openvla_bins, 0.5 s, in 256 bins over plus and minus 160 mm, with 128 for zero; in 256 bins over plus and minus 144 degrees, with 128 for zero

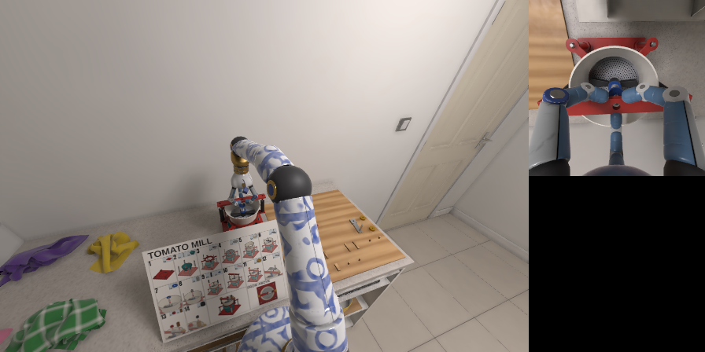R -97 113 765, -4 88 47, -97 -14 19, 28, tips 0 -21 131, 17 7 130, -23 12 132. Base. Camera 1621, 0 -82 -57

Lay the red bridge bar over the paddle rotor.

128 134 132 128 128 128 23 128 128 128 128 128 128 128 128 128 128 128 128
